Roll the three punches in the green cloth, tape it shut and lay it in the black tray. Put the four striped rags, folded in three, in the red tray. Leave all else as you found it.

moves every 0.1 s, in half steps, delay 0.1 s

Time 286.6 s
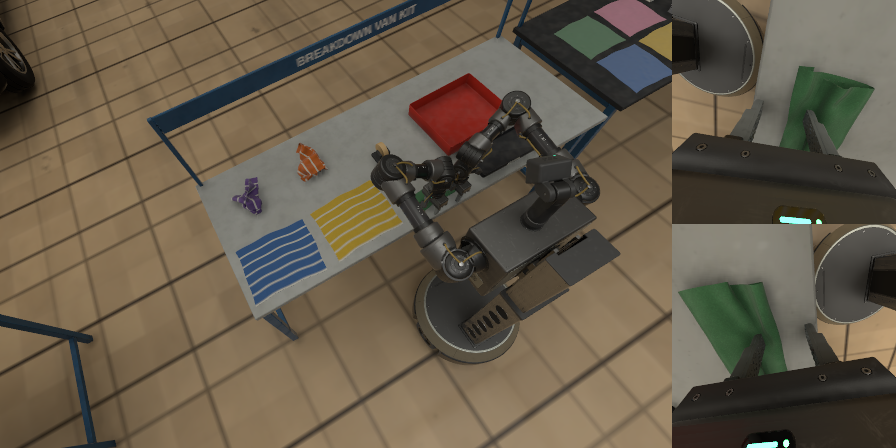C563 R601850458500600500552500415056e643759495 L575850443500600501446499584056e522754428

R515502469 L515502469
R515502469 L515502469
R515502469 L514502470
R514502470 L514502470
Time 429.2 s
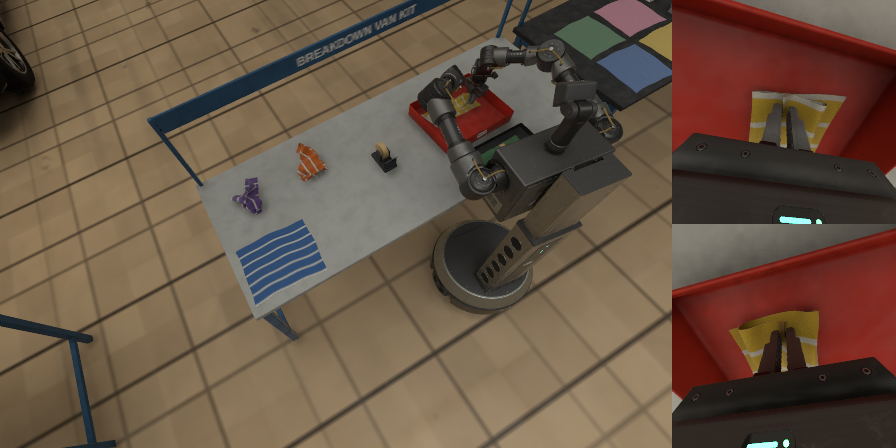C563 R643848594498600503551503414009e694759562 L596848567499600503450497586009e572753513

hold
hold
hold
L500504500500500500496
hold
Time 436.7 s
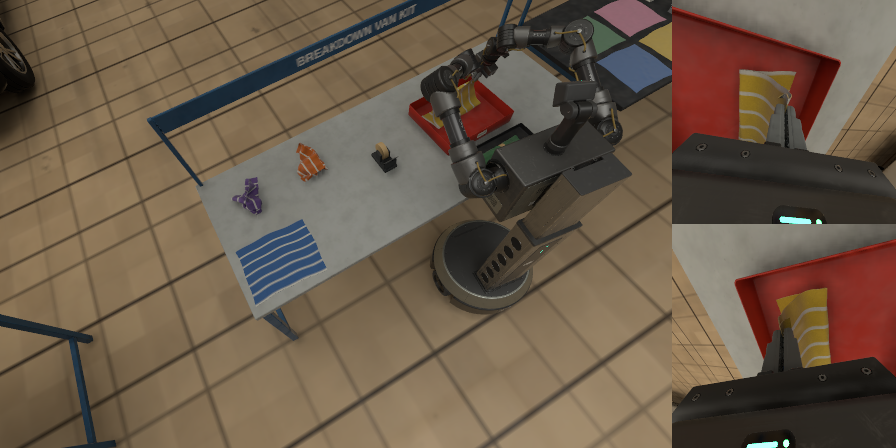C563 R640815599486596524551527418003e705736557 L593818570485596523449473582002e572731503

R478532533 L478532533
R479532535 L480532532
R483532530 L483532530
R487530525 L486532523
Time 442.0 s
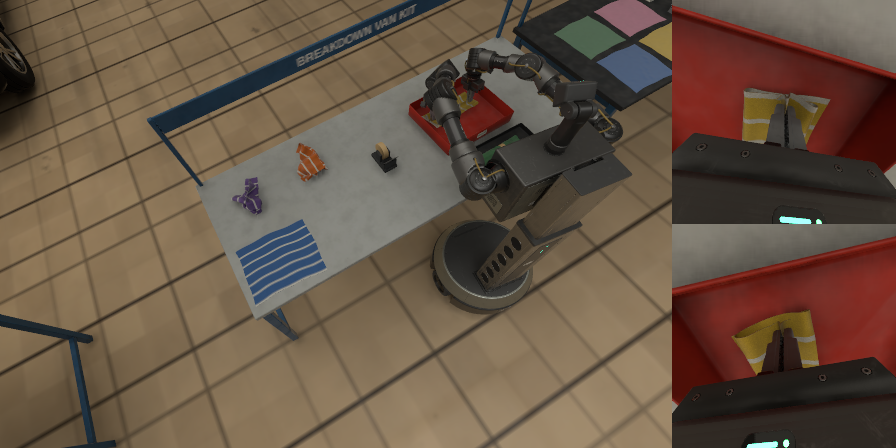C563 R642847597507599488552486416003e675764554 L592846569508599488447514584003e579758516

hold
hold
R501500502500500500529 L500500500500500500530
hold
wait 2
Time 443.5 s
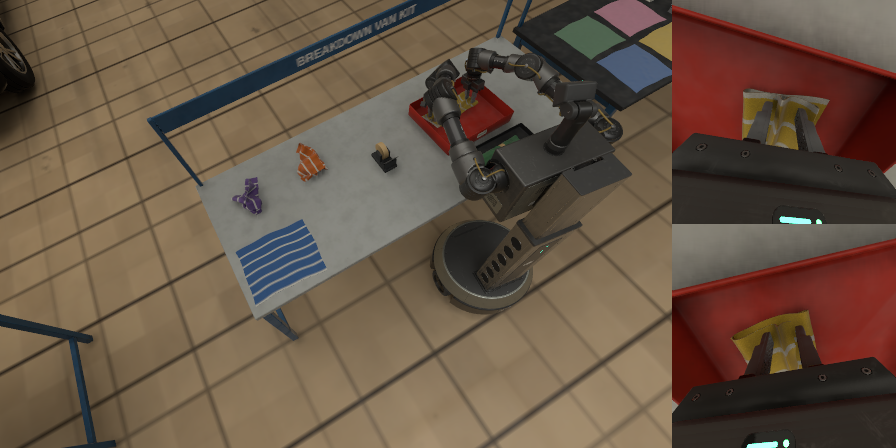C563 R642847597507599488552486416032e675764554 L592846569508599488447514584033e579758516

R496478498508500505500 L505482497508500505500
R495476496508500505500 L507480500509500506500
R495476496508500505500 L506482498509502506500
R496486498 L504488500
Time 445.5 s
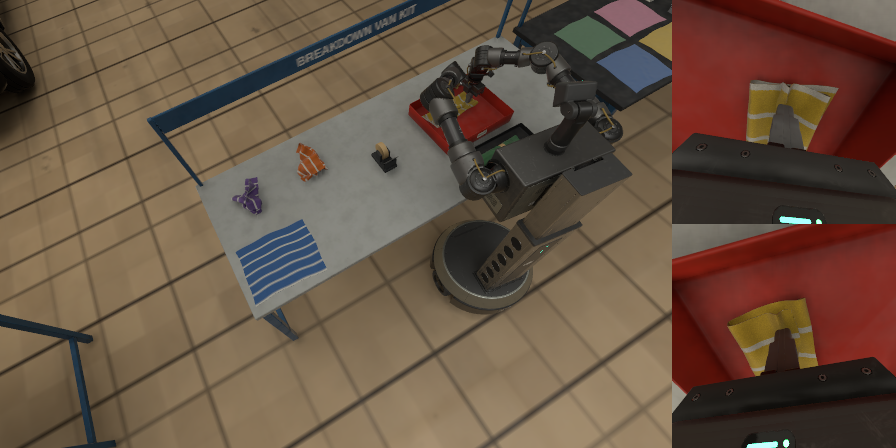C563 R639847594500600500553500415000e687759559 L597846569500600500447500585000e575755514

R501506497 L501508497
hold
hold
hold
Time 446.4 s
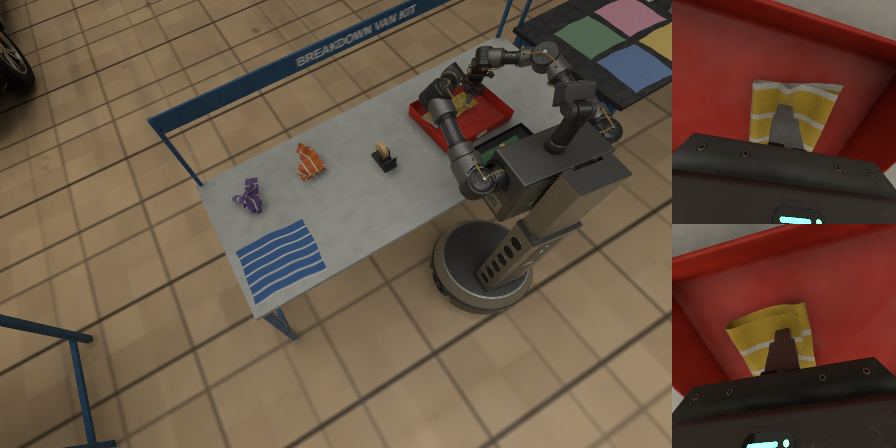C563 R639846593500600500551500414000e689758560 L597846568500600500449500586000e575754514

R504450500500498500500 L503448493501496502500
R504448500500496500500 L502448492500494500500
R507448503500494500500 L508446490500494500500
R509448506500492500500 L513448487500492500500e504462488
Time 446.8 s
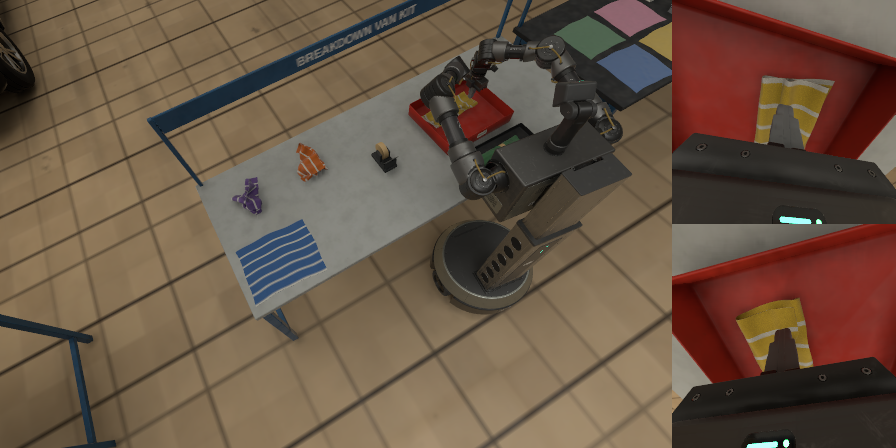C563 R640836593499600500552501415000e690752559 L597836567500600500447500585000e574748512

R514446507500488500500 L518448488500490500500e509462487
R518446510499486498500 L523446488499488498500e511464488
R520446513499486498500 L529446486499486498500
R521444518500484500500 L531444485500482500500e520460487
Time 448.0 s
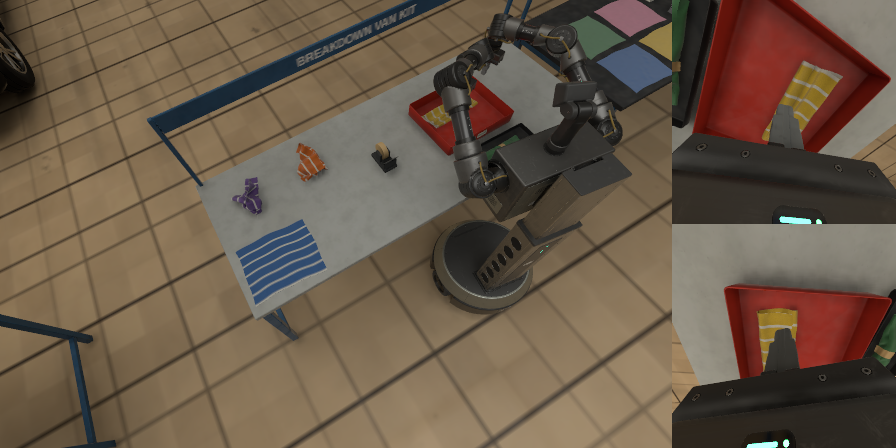C563 R649809600499600500574500432000e692735552 L612809560499600500427500568000e583728505

B500500501
B500500506
L500500500 B500500512
B500500519
B500500525
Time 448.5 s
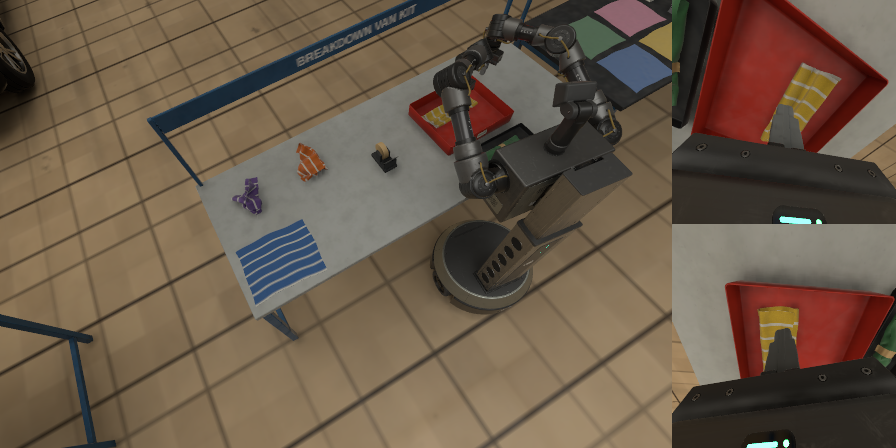C563 R647809600499600500574500433000e690735552 L610809559499600500426500567000e582728504

R497500499 L497500499500498500500 B500500532
B500500538
B500500543
L499500498 B500500549
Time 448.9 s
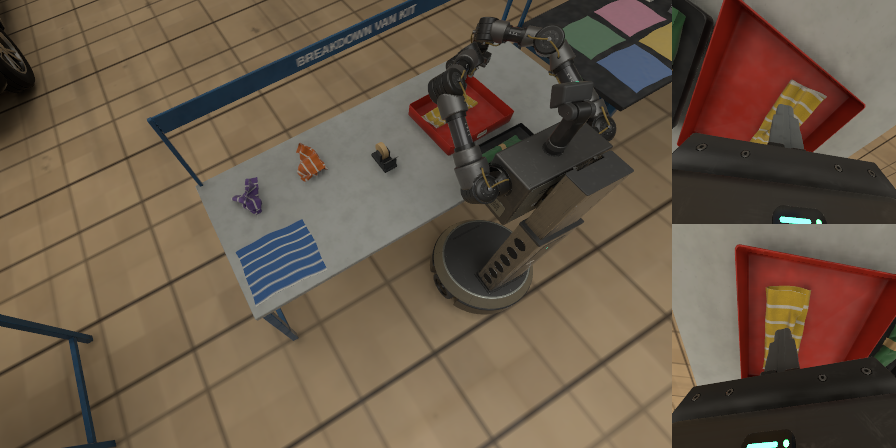C563 R632809597499600500580500440000e679735554 L599809553499600500420500560000e576728495

B500500554
B500500559
R499500498 L499498498 B500500564
R499500498 B500500569
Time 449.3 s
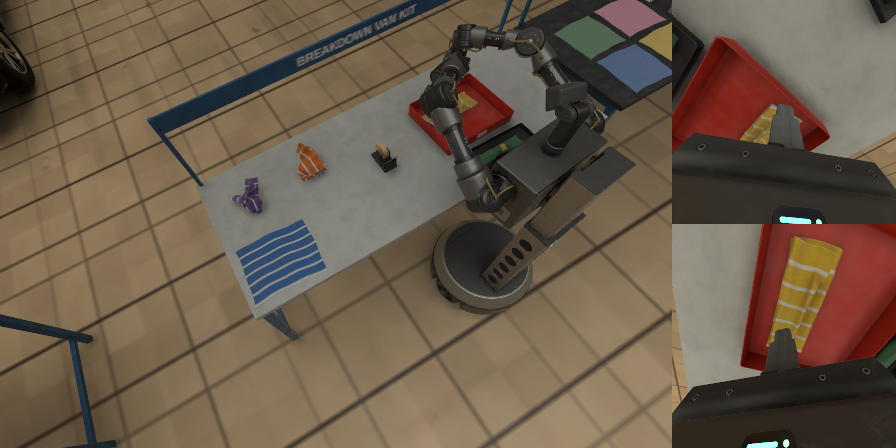C563 R607809589499600500588500453000e660735554 L581809541500600500412500547000e567728480

R498498497 B500500572
B500500576
R499498498 L501500497 B500500579
B500500582
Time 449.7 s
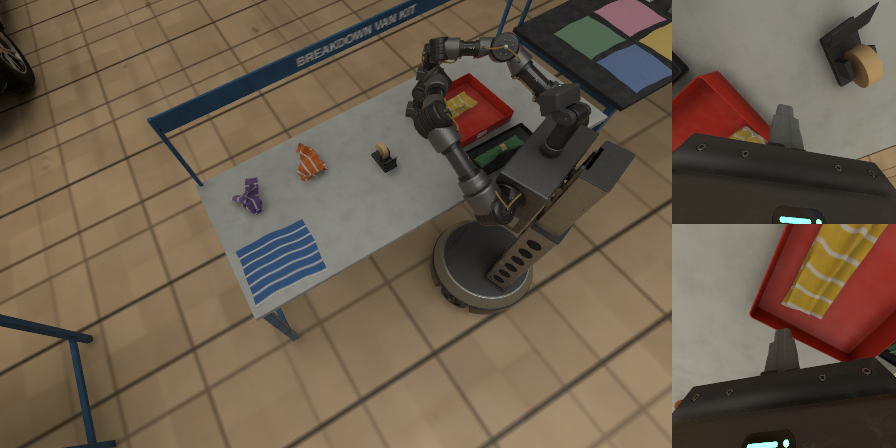C563 R575809572500600499596500473000e635735549 L560809520500600500404500527000e560728457

B500500585
B500500586
B500500585
B500500587
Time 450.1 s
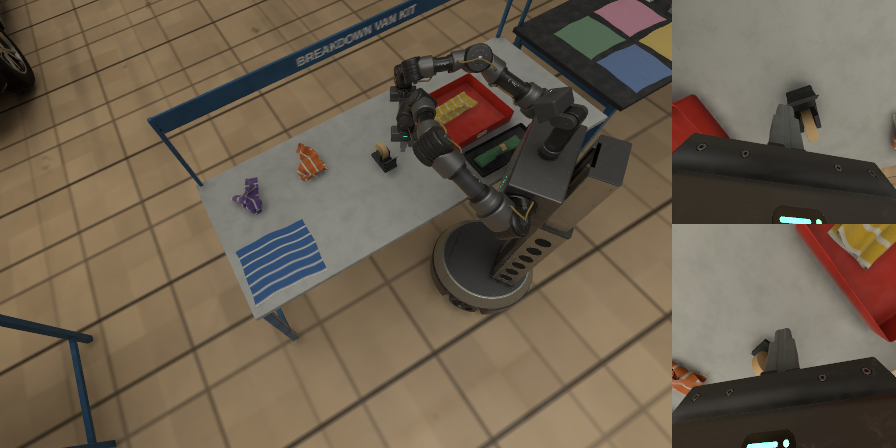C563 R544809545500600499600500497000e608735536 L543809490500600500400500503000e557728429

B500500588
B500500589
B500500587
B500500586
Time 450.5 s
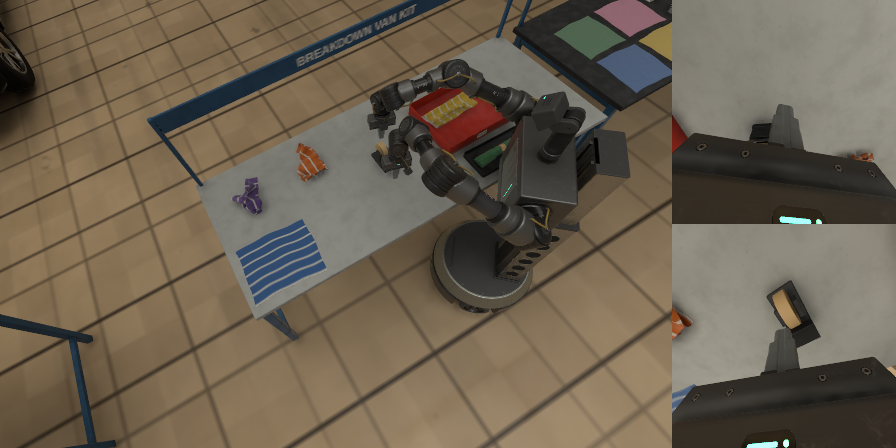C563 R520809509500600499597500523000e584735517 L533809456500600500403500477000e562728401

B500500583
B500500582
B500500579
B500500575
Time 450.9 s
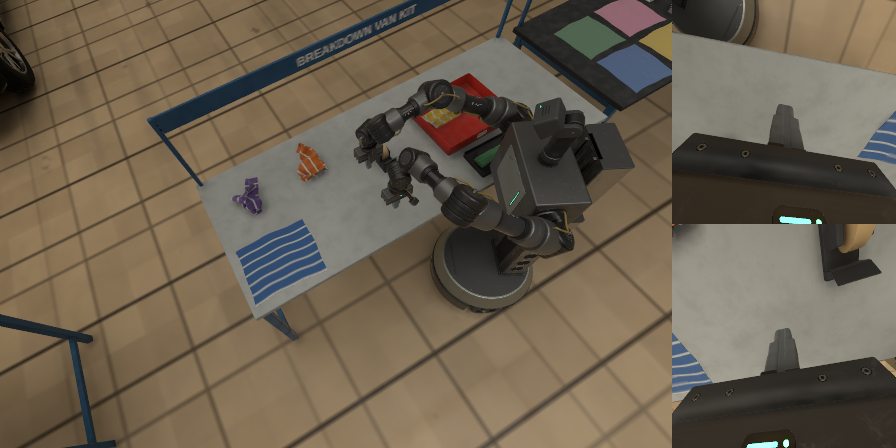C563 R506809470500600499589500546000e566735493 L532809421500600500411500454000e574728375

B500500573
B500500568
B500500566
B500500559
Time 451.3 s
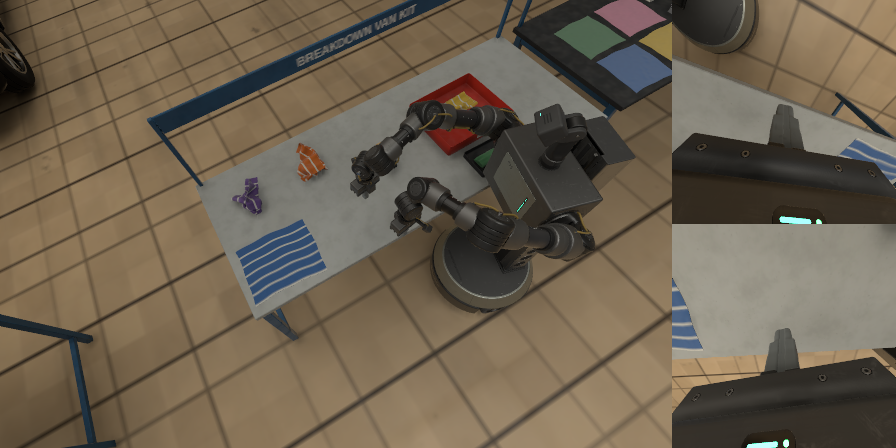C563 R502809433500600499577500564000e556735469 L538809391500600500423500436000e589728356

B500500554
R499500503 B500500549
L499500503 B500500544
B500500538
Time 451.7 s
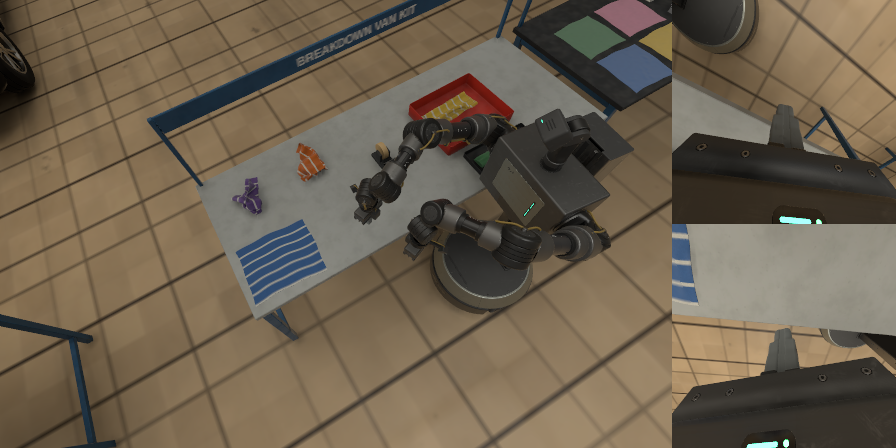C563 R505809406500600499565500576000e551735450 L547809370500600500435500424000e603728343

R501500502 B500500531
L499498503 B500500525
B500500519
R499498503 B500500513
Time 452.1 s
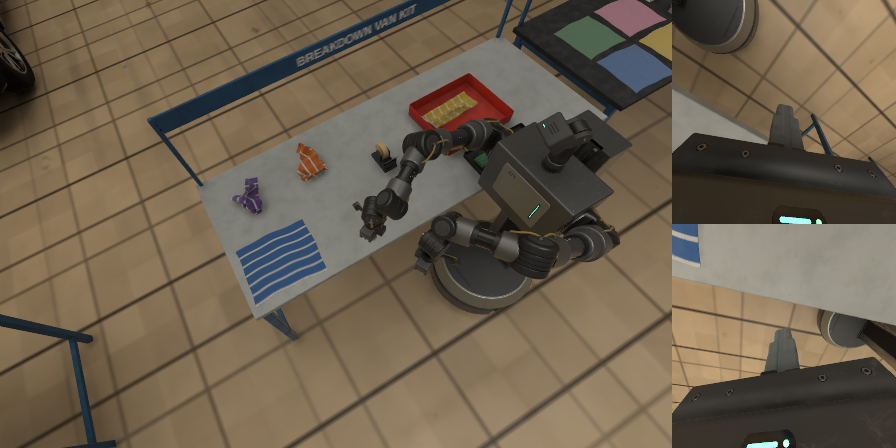C563 R508809390500600500557500582000e550735439 L553809359500600500443500418000e612728338

L498500501 B500500506
R499500503 B503500502
B511500500
B521500499
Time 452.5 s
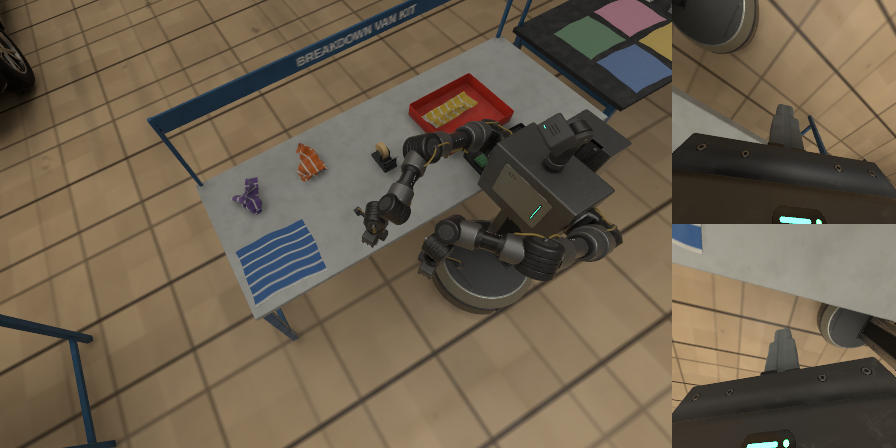C563 R509809386500600499555500583000e550735436 L555809356500600500445500417000e614728336

B530500499
B539500499
B549500500
B555500500
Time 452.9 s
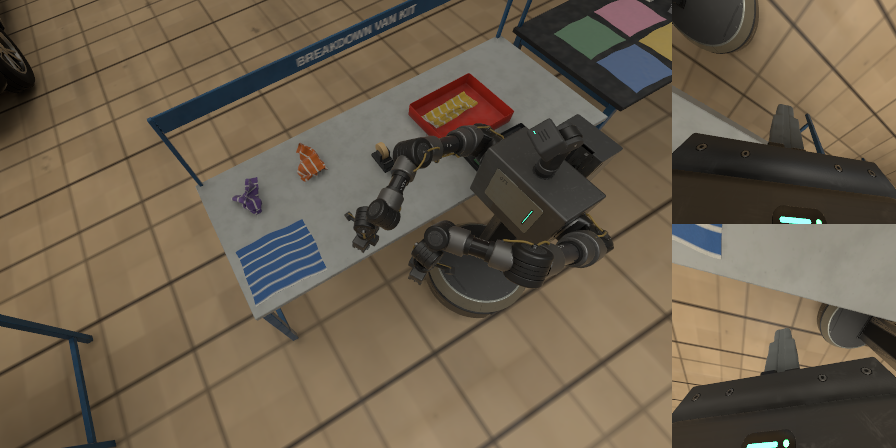C563 R499809381500600499555501583000e539735430 L545809350500600499445500417000e603728330

B561500500
B565500500
B569500500
B569500500
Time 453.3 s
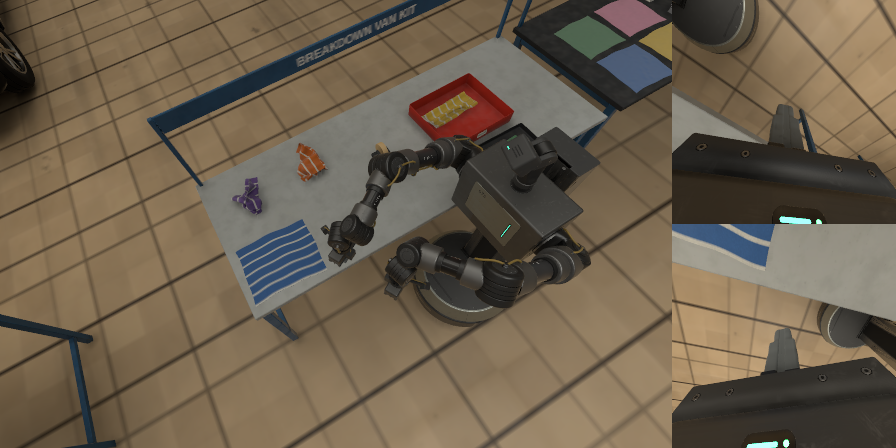C563 R477809368500600499555501583000e517735417 L523809337500600499445500417000e582728317

B570500500
B567500500
B564500500
L504498502 B561500500
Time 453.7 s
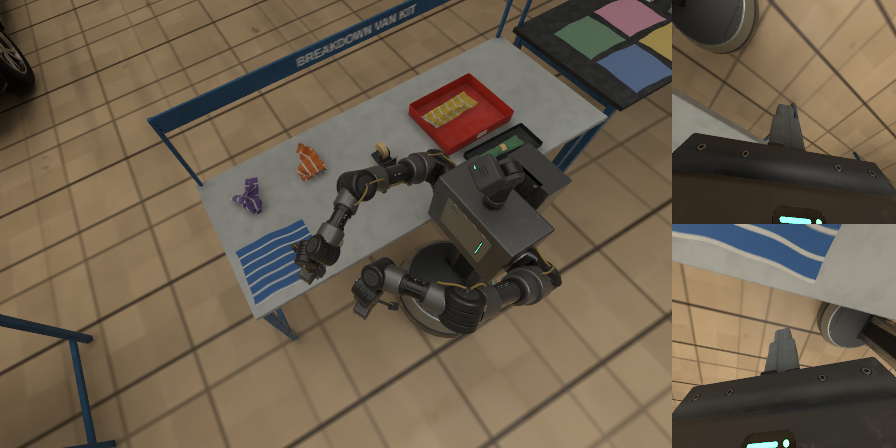C563 R451809353500600499555500583000e493735403 L497809322500600500445500417000e557728303

B554500500
B547500499
B539500499
B529500500
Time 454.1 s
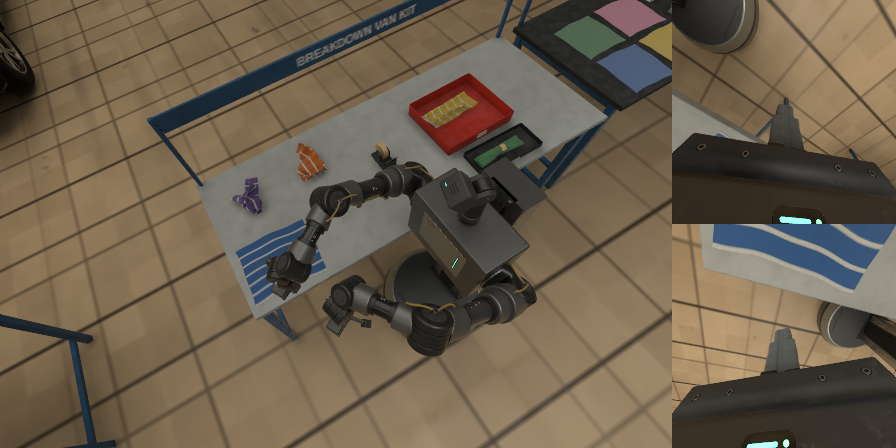C563 R431809341500600500555500583000e472735391 L477809310500600500445500417000e536728291

B520500500
B510500500
B504500495
B503500485
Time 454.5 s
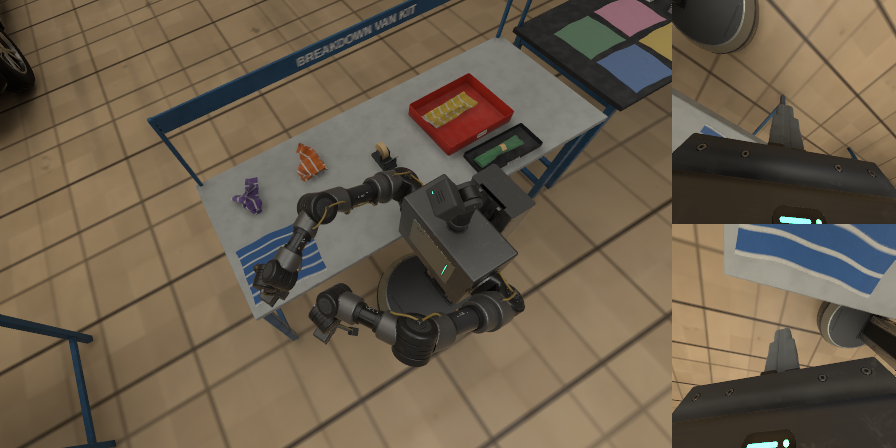C563 R423809336501600500555500583000e464735386 L469809306500600500445500417000e528728286

B505500469
R495502503 L495500503 B508500455
R494502506 B511500443
L498500504500502500500 B514499434
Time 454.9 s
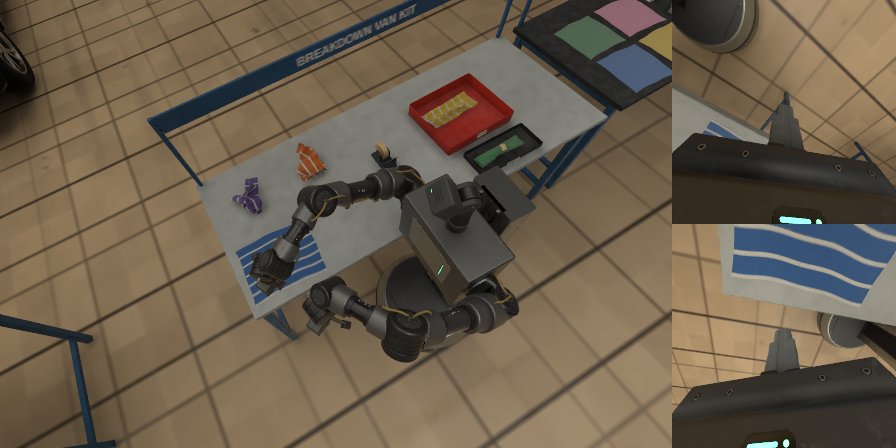C563 R419809348500600500562500579000e463735394 L462809314500600500438500421000e519728290

B515499428
R501500502 L499500503 B515499426
R501500502 B514499426
L501500502 B514499430
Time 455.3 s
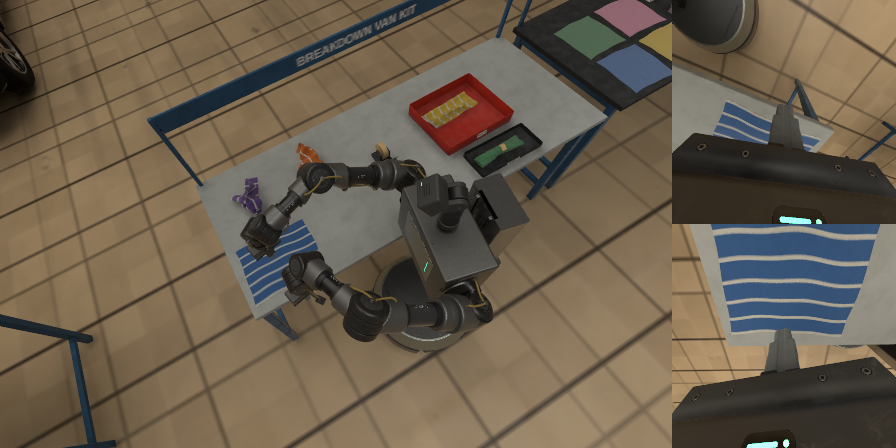C563 R409809381500600499577500564000e462735417 L444809339500600500423500436000e495728303

B513499436
B511499445
B509500456
R502498496 L502498496 B506500471
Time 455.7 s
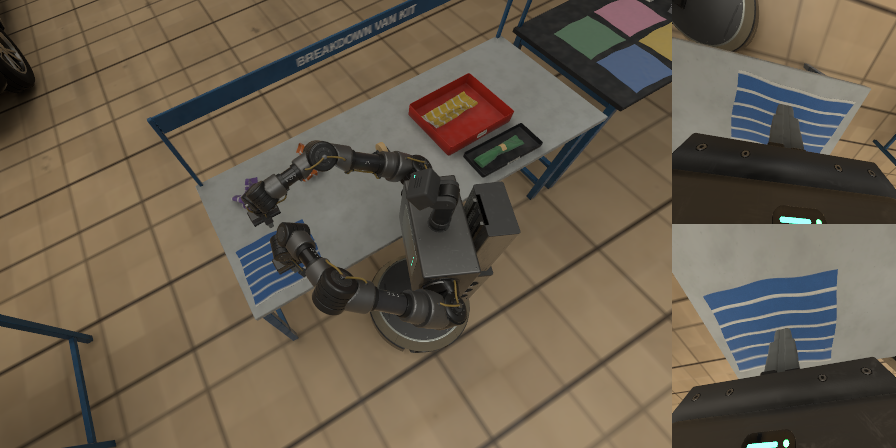C563 R407809413500600499587500548000e466735438 L433809364500600500412500452000e477728319

R501498494 B503500485
R500498493 L503498493
hold
L501500497
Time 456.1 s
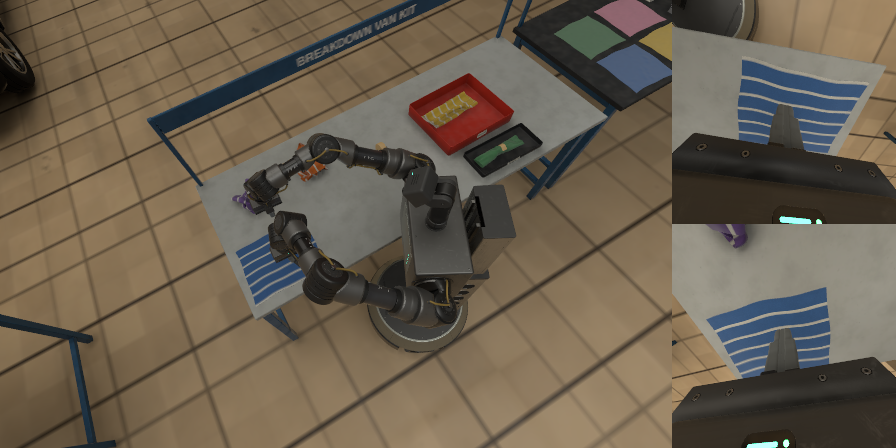C563 R407809421500600499590500543000e468735443 L431809372500600500410500457000e472728324

hold
hold
hold
hold
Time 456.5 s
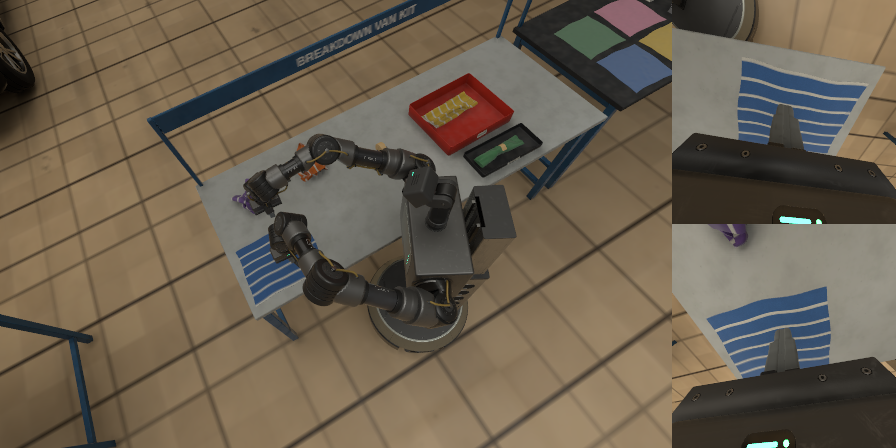C563 R407809421500600499590500544000e468735443 L431809371500600500410500457000e472728324

R502512499500500500534 L502512499500500500534
R502528499 L503526501
R503546501 L503544501500498500500
R503558501 L503556501
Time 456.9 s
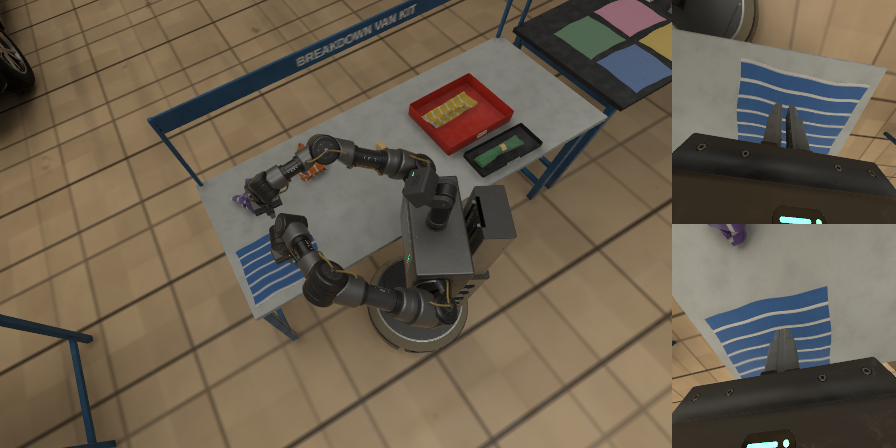C563 R407811421500600499590500544003e467737444 L431811371500600500410500457015e471730323

R503562501 L503564501
R503562498 L503564501
R503562498 L504564500
R504562500 L506560501
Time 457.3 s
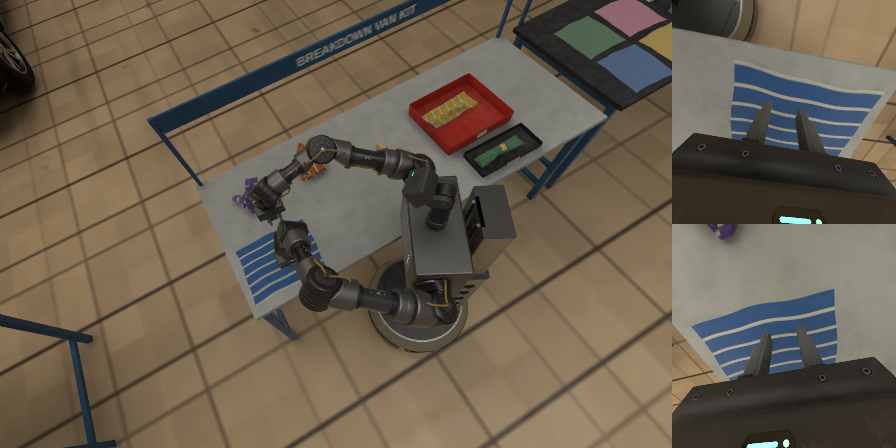C563 R408824421500600499590500544034e464743448 L432824371500600500410500456034e466738322

R504564500 L506562501e486534497
R504562500 L504562500e487534499
R503560498 L504562500e486540500
R504560500 L503560501e487540501
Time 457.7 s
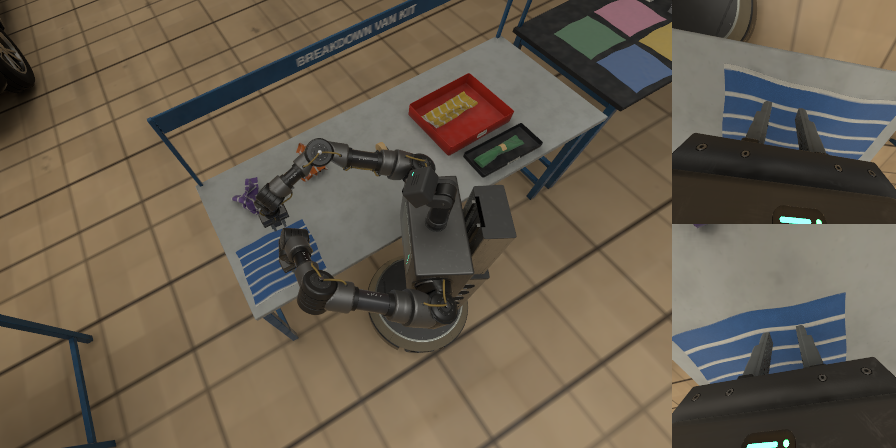C563 R409837420500600499590500544034e462751451 L433837371500600500410500456034e463745322

R502548499 L503548501e491530501
R502534499501498502500 L503534501e494522502
R503518501 L503518501e497510499
R502506499500500500500
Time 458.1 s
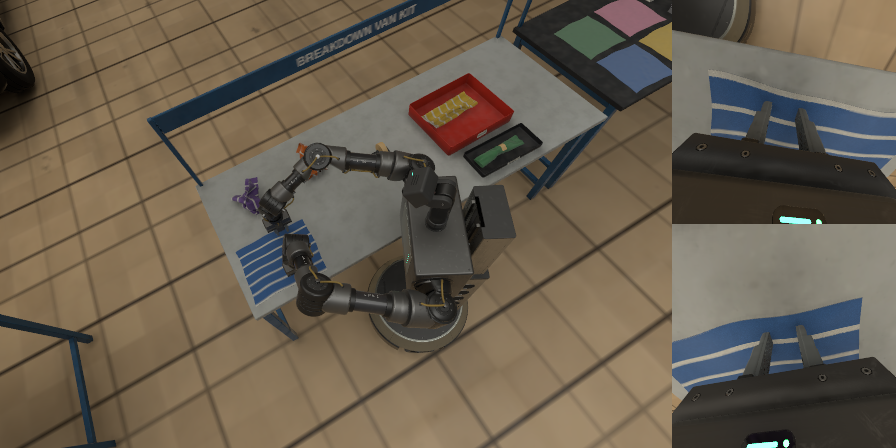C563 R409848420500600500590500544034e460757451 L433848371500600500410500456034e461752322

R500500500
hold
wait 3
R500502500 L500502500
R500506500 L500506500
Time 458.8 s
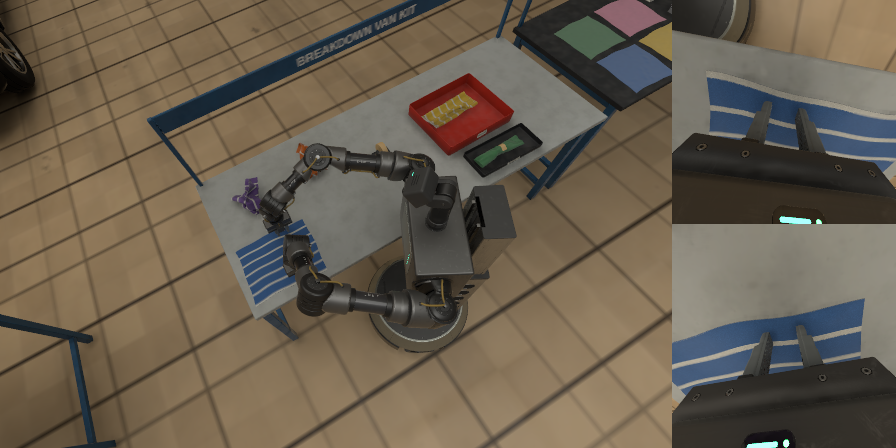C563 R409849420500600500590500544034e460758451 L433849371500600500410500456034e461752322

R500508500 L500508500
R500506500 L500506500
R500506500 L500504500
L500506500
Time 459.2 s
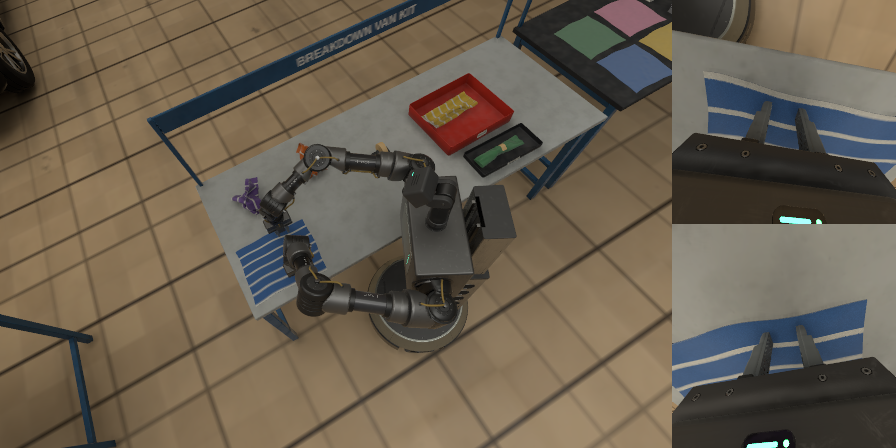C563 R409850420500600500590500544034e460759451 L433850371500600500410500456034e461753322

hold
R500506500
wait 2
R500506500500500500497 L500506500502498499497
hold
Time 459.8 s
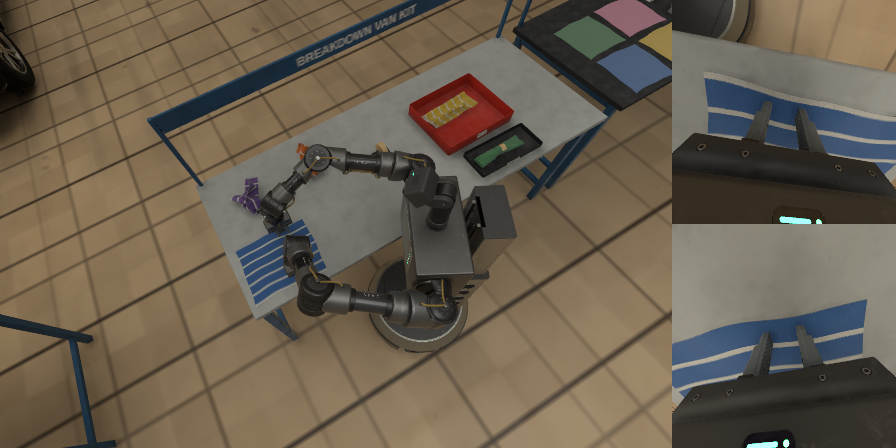C563 R409850420500600500590500544034e460759451 L433850371500600500410500456034e461753323

L500506500500500500500
R500506500500500500497
L500506500500500500497
R500506500500500500497
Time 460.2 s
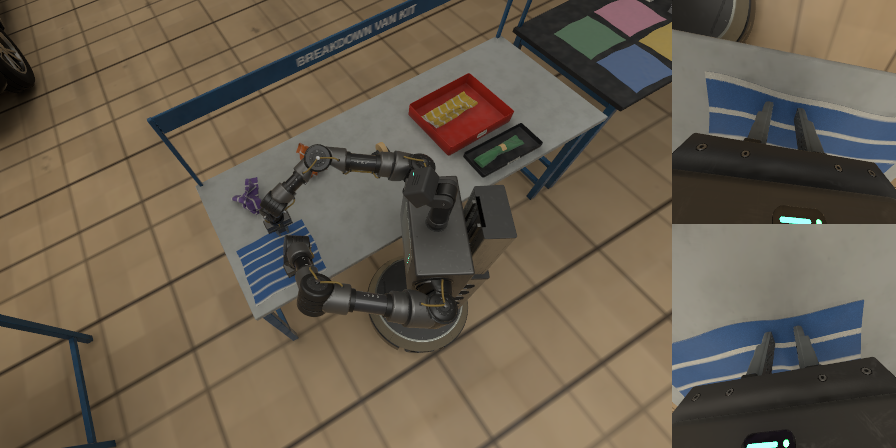C563 R409850420500600500590500544028e460759451 L433850372500600500410500456028e461754322

L499506498500500500497
R500506500499500498497
L500506500499500498497
R499508498500500500497
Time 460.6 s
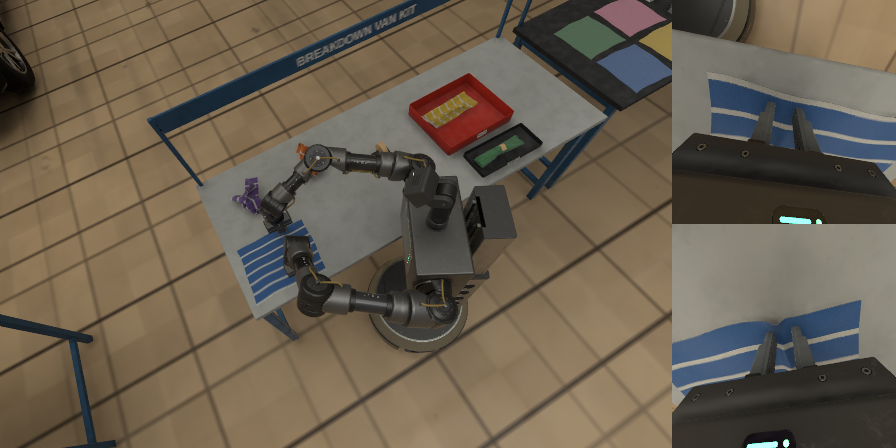C563 R409850420500600500590500544023e460759451 L433850372500600500410500456023e461754322

L499506498500500500497
R500506500500500500497
L499508498500500500497
R498508501499500498497
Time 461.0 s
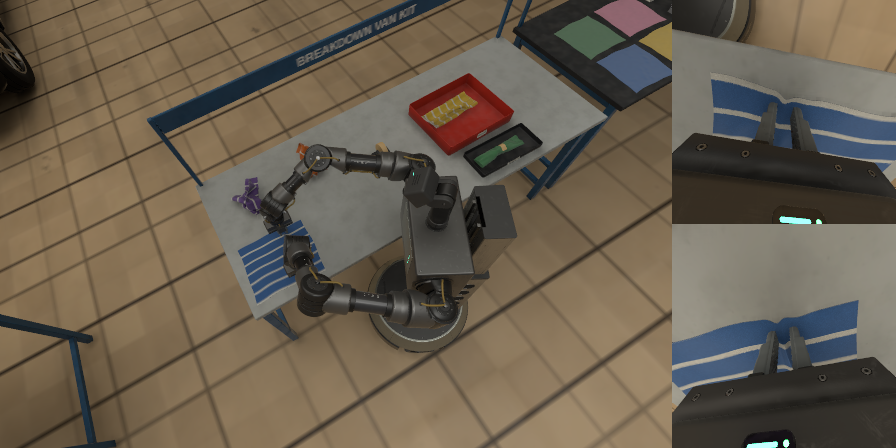C563 R409850420500600500590500544017e460759451 L433850372500600500410500456018e461754322

L500506500500500500497
R498506501500500500497
L499508498499500498497
R498508501500500500497
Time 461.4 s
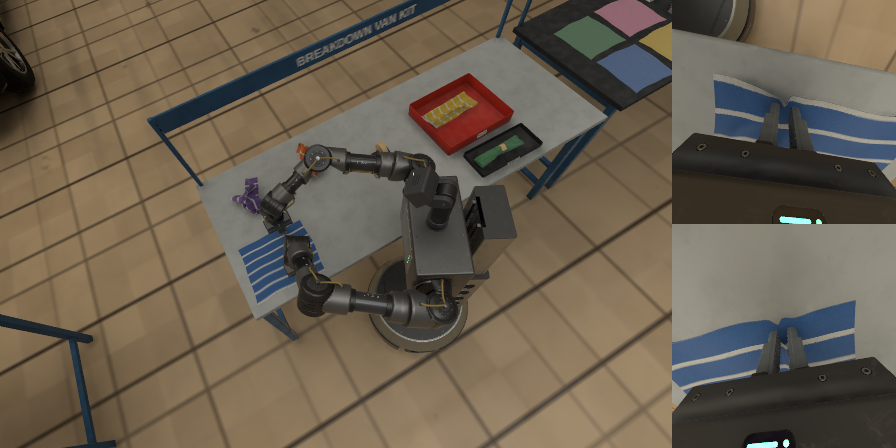C563 R409850420500600500590500544012e460759451 L433850372499600500410500456012e461754322

L499506498500500500497
R498506501500500500497
L499508498500500500497
hold
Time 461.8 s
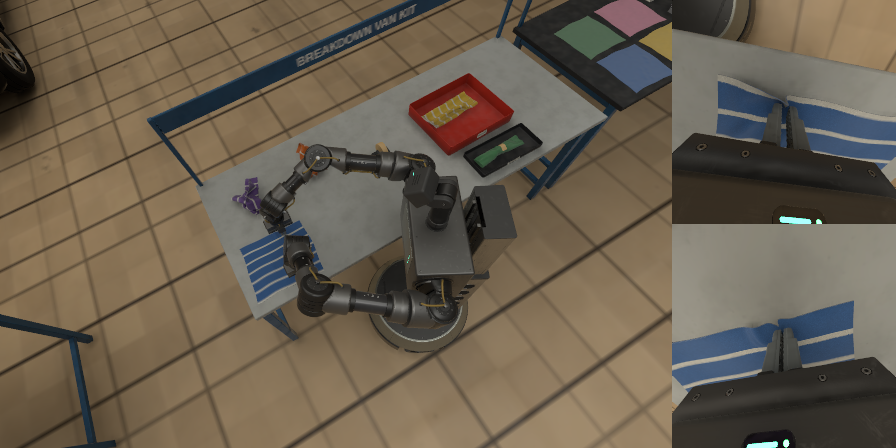C563 R409850420500600500590500544002e460759451 L433850372499600500410500456003e461754322

R500508500 L501506497
hold
hold
L499508498
R499506503
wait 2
R498508501 L501506497
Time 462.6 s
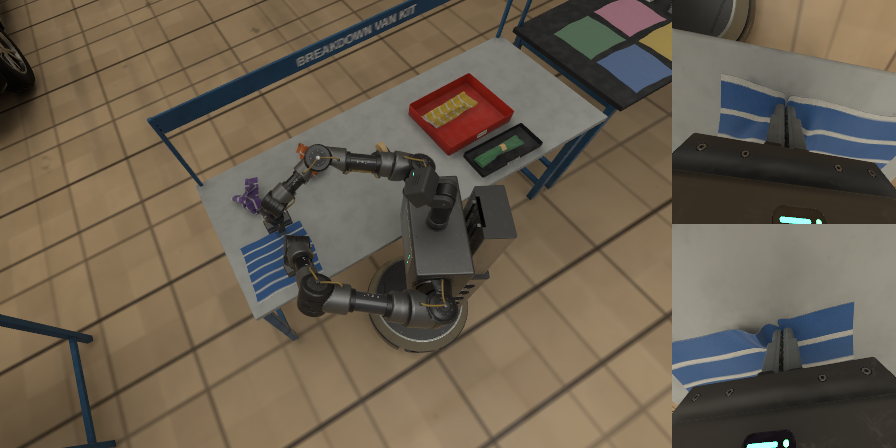C563 R409850420500600500590501544002e460759451 L434850372499600500410500456002e461754322

hold
hold
L499508498
R498506501
hold
hold
R498508501
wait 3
R498498501500498500500 L499498498499500498495
R498488501 L498486497
R498472501500498500500 L498470497
